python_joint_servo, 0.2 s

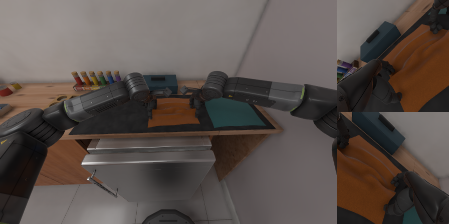R joints 108 38 -100 98 -112 67 -117, 580 -137 21, -5 0 -100, 100 7 -5, 63, tips 15 8 124, 24 86 125, 7 85 125, -10 40 66, -21 39 60. L joints 90 30 -76 98 55 -84 61, 569 81 21, -5 1 -100, -100 8 5, 62, tips 15 -8 124, 24 -85 125, 6 -85 125, -10 -40 66, -22 -39 60. Torso joints 206. Base. Head 0 36. Camera 147 0 414, 73 0 -68, 0 -100 0
right.servo_j([1.888, 0.661, -1.750, 1.717, -1.958, 1.170, -2.047])
right.gripper.move(0.063)
right.move_thumb(0.015, 0.008, 0.124)
right.move_index(0.024, 0.086, 0.125)
right.move_middle(0.007, 0.085, 0.125)
right.move_ring(-0.010, 0.040, 0.066)
right.move_little(-0.021, 0.039, 0.060)
left.servo_j([1.575, 0.524, -1.327, 1.717, 0.960, -1.473, 1.060])
left.gripper.move(0.062)
left.move_thumb(0.015, -0.008, 0.124)
left.move_index(0.024, -0.085, 0.125)
left.move_middle(0.006, -0.085, 0.125)
left.move_ring(-0.010, -0.040, 0.066)
left.move_little(-0.022, -0.039, 0.060)
torso.move(0.206)
base.move(0.000, 0.000, 0.000)
head.move(-0.001, 0.620)

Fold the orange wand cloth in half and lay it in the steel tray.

right.servo_j([1.883, 0.651, -1.749, 1.693, -1.952, 1.164, -2.061])
right.gripper.move(0.062)
right.move_middle(0.006, 0.084, 0.125)
left.servo_j([1.575, 0.518, -1.326, 1.700, 0.961, -1.467, 1.051])
left.move_middle(0.006, -0.086, 0.125)
left.move_little(-0.021, -0.039, 0.060)
head.move(0.001, 0.620)
